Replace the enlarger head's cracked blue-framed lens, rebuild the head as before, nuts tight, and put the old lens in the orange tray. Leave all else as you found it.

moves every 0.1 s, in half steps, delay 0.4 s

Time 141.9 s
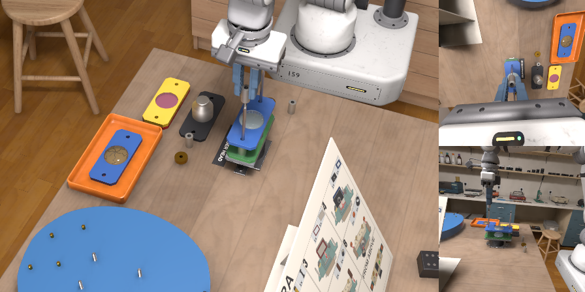C550 R513697450500600500407500537015e550637524

R499512496
R496514495
R496510495
hold
hold
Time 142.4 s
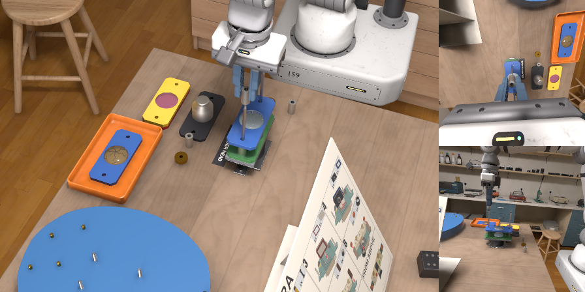C550 R513698450500600500407500537015e550637524

hold
hold
R499516496
R499534496
R496556495
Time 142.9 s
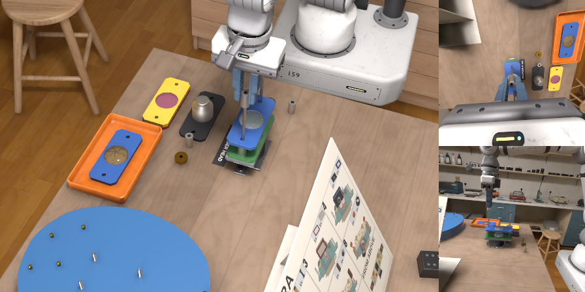C550 R513700450500600500407500537015e550637524

R496574495
R497578497
R497568497
R497548497
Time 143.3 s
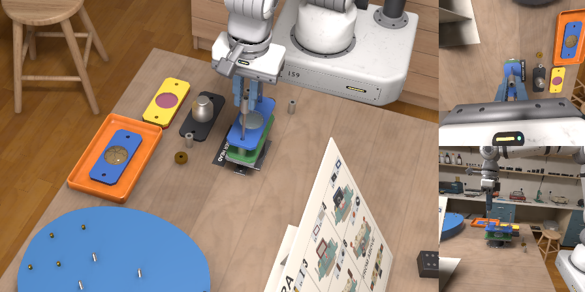C550 R513705450500600500407500537015e550637524

R497530497
R497514497
hold
hold
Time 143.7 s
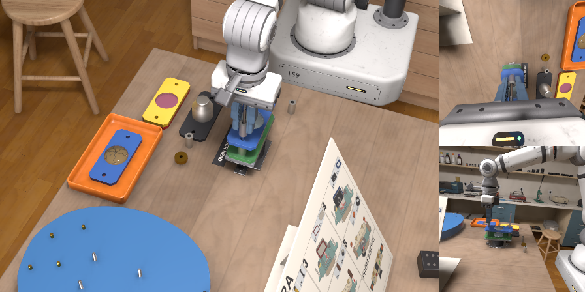C550 R513719450500600500407500536015e549638521

R497502497502500499517
hold
hold
hold
hold
